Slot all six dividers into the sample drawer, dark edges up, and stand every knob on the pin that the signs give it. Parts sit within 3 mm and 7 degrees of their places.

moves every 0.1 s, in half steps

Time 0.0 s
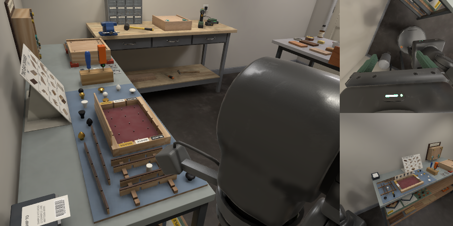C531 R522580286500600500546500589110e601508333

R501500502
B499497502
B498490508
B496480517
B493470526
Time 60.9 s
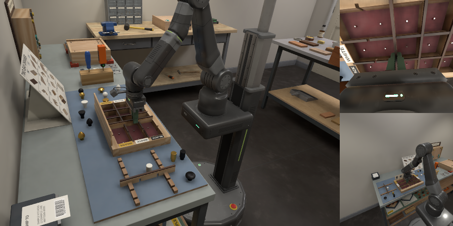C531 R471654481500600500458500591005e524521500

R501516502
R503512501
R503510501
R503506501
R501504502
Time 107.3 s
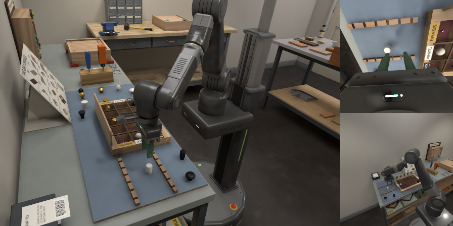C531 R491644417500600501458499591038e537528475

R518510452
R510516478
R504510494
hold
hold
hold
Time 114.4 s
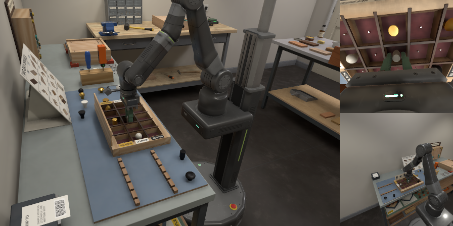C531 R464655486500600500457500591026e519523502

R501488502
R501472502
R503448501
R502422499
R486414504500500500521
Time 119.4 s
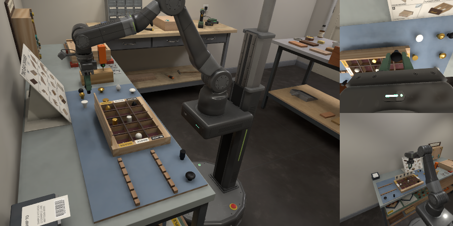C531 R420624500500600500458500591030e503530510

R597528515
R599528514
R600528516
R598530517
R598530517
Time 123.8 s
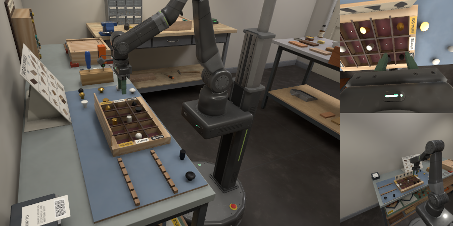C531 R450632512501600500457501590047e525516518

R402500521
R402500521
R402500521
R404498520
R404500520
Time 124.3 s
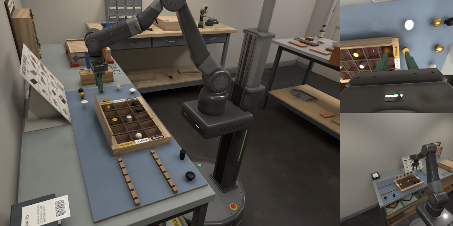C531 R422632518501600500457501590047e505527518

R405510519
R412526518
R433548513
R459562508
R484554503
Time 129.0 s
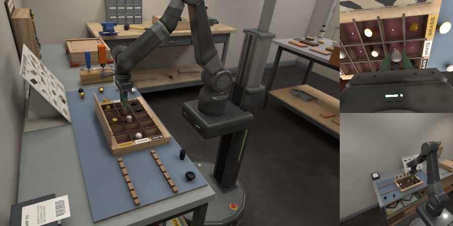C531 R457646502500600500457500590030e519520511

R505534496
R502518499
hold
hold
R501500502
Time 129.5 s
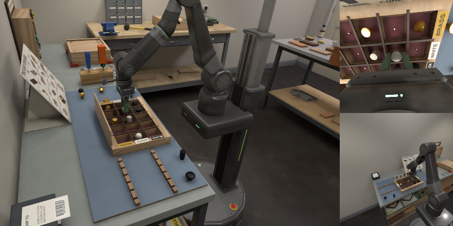C531 R457650501500600500457500591030e517521510

R501504502
R500506500
R502506499
R502506499
R503508501
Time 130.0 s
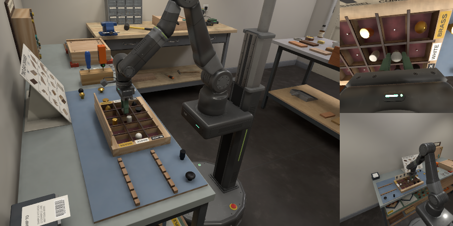C531 R457652501500600500457500590030e515522509

R503510501
R503508501
hold
R503500501
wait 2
R500500500500500500510
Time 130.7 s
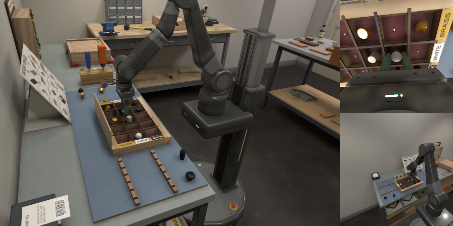C531 R457654501500600500457500590030e514523509

R500500500500500500506
hold
hold
R503496501
R503482501
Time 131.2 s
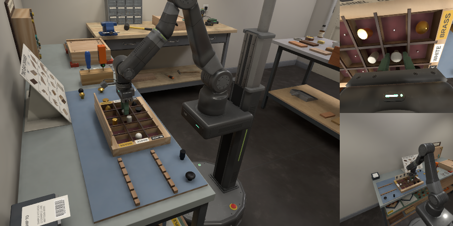C531 R457654501500600500457500590036e514523509

R501468506
R494464531
R485470559500500500508
R478482581
R475494590
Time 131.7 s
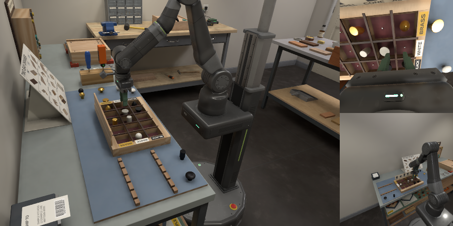C531 R454647513500600500457500590036e517520516

R475500595
R475500595
R475500595
R474498593
R476498592
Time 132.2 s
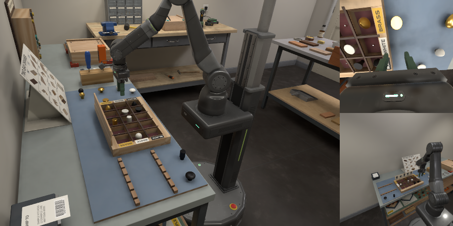C531 R446647539500600500457501590044e510523527

R476498592
R474498593
R476500592
R476500588
R481498579
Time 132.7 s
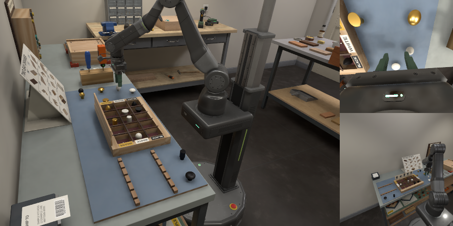C531 R438647565501600500457501590044e503527540

R487498559
R492498536
R496498515501500502500
hold
R504498498
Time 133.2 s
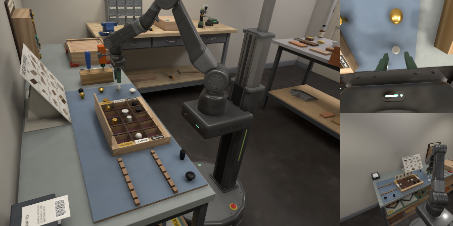C531 R436647574500600500457500590044e501529544

hold
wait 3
R503498497
hold
hold
hold
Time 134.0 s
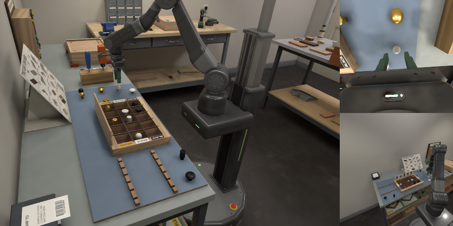C531 R436647574500600500457500590044e501529544

R503510501
R503526501
R502540499
R502544499
R504538498
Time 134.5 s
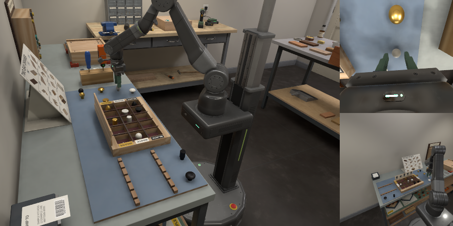C531 R436655574500600500457500591044e497533545

R504526498
R504512498
hold
R502498499
R502498499500500500460
R502498499500500500460
R502498499500500500460
hold
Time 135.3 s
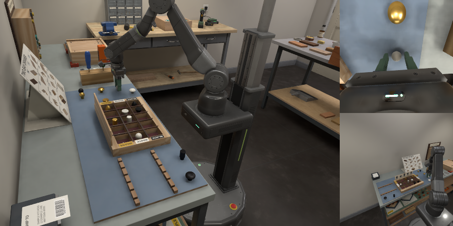C531 R436659574500600500457500590044e495535545

hold
R504498498500500500473
hold
R502498499
hold
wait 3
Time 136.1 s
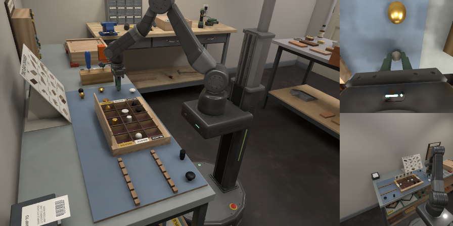C531 R436659574500600500457500590026e495535545

R502482499
R504462498
R505438496
R505424487
R511446453
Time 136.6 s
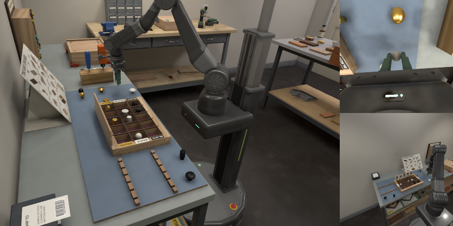C531 R436649573500600500457500591026e502529543

R521478420
R524494403
R526496402
R527498404
R527500404
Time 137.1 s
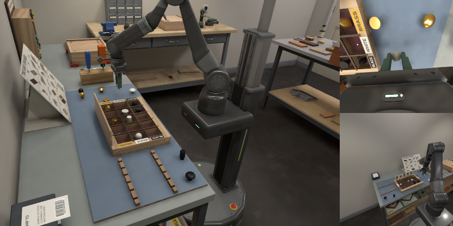C531 R442644548500600500457500590026e509523531

R524500403
R524498403
R525498405
R525502410
R518520433
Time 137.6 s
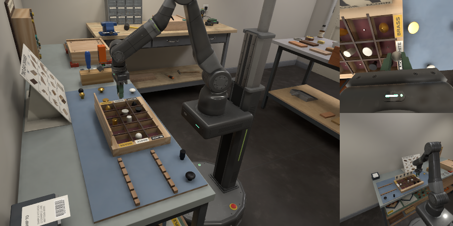C531 R449644522500600500457500591026e515521520

R512538459
R505540482
R502530495
R503516501
hold
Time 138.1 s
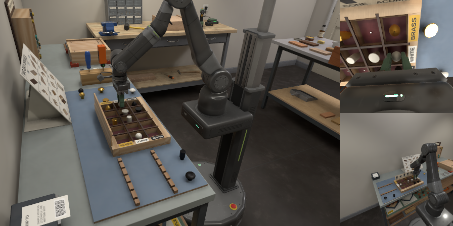C531 R450653516500600500457500590026e510524516

hold
hold
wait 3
R501500502
hold
R503498501
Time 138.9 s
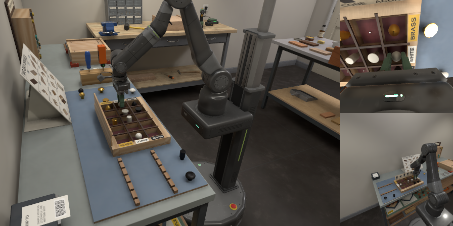C531 R450653516500600500457500590026e510524516

hold
hold
R503502501
R503504501
R503506501
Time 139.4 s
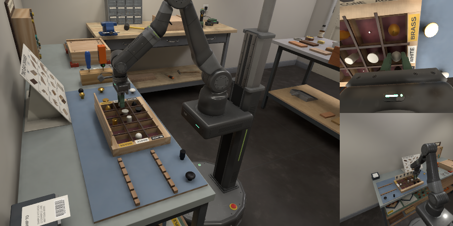C531 R450654516500600500457500590026e510524516

R503506501
R503506501
R502508499
R502508499
R502508499
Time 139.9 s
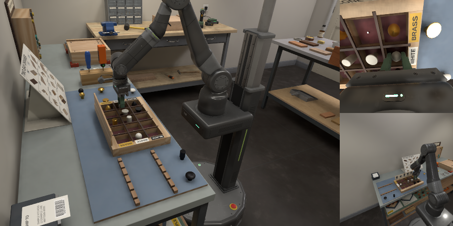C531 R450656516500600500457500590026e508525515

hold
hold
hold
R503500501500500500510
R503498501500500500507
hold
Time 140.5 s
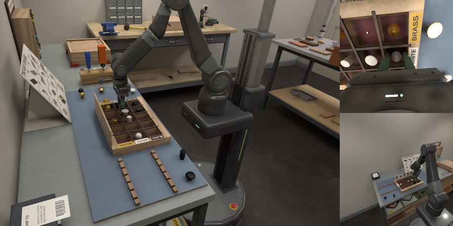C531 R450657516500600500457500590036e508525515

hold
R502490499
R502470499
R502446505
R504426518
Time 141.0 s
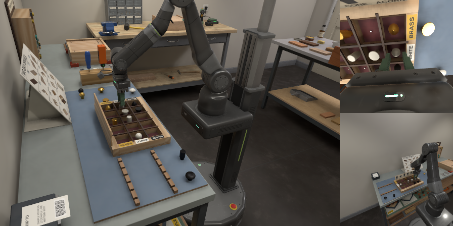C531 R450648517500600500457500591033e512523517

R508434542500494500519
R513468576500488500500
R514498599500486500500
R515510605500486500500
R517512604500484500500
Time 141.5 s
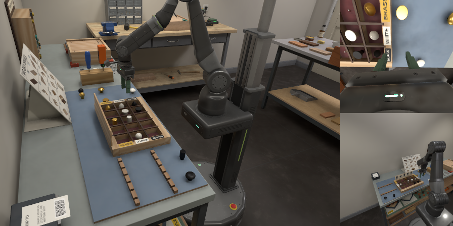C531 R453643541500600499447501585052e517519527

R518512602502484499500
R517510600503486501500
R515510596501486502500
R513508582500488500500
R509506558502492499500
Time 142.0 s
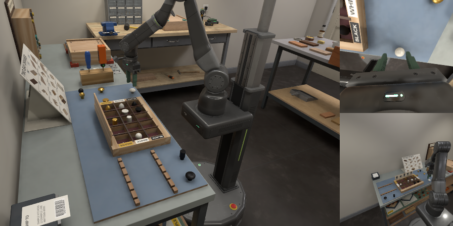C531 R457646566500600499437501577052e515520539

R505502531
R504500509503498501500
hold
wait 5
R501498497
hold
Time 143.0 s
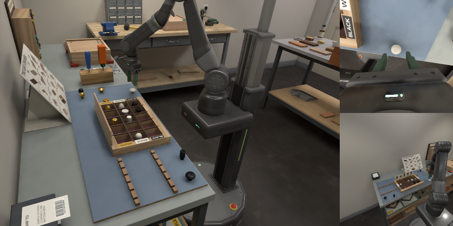C531 R457647568500600500436500577052e514521541

hold
hold
R502512499
R504526498
R502538499
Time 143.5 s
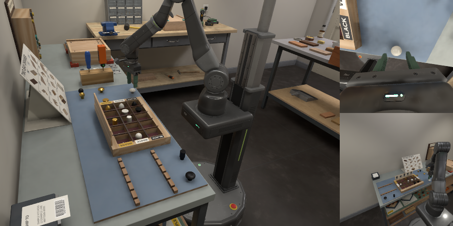C531 R457651568500600500436500577052e512522541

R502544499
R502538499
R504526498
R504512498
hold
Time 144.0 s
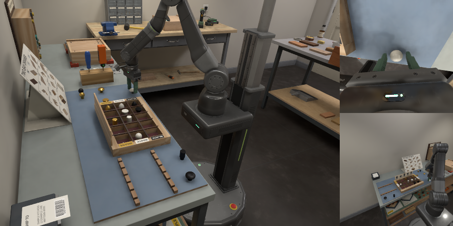C531 R457659568500600500436500577052e506526542

hold
R502498499500500500460
R502498499500500500460
R502498499500500500460
hold
hold
R502500499500500500464
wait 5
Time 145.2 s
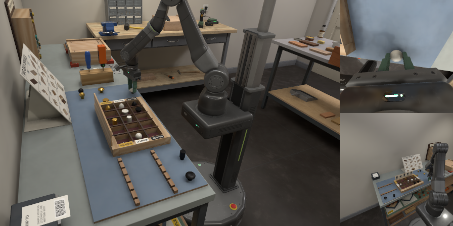C531 R457658568500600500436500577034e506526542

R502484499
R503464497
R504438489
R506426475500498500500
R509446443500490500500
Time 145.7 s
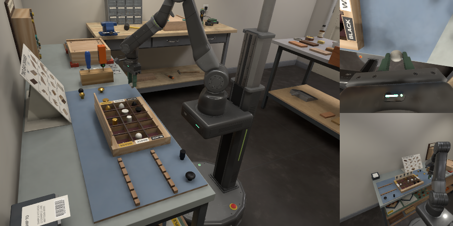C531 R458647566500600500435500576034e515520540

R513476413500486500500
R515492399500484500500
R515498399498484501500
R515500399498484501500
R515498399500484500500
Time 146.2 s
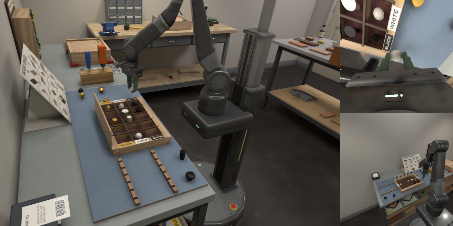C531 R461644539500600500425500566034e522516528

R517498398500484500500
R517500398497484499500
R515500399497484499500
R515500399498484501500
R515500399500484500500
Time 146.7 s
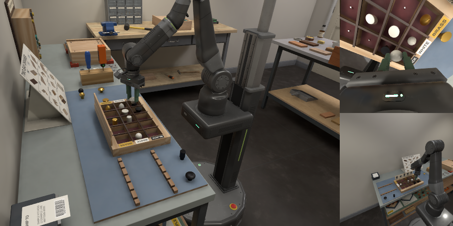C531 R465644511500600500415500553034e527516516

R515498399499484498500
R515498399497484499500
R513500399498486501500
R513500399498486501500
R513504404498486501500
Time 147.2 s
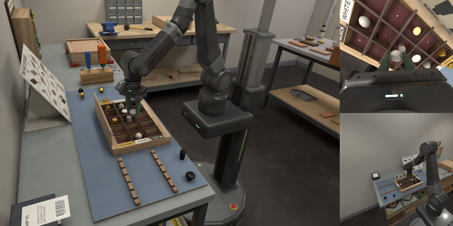C531 R469644483500600500409500540034e529517505

R512522426499488498500
R508538455499492498500
R502540481498496501500
R500530496
R501514502
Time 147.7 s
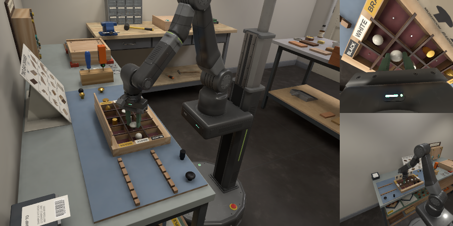C531 R471652471500600500406500534034e524522496

hold
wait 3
R502500504
hold
R502498504
hold
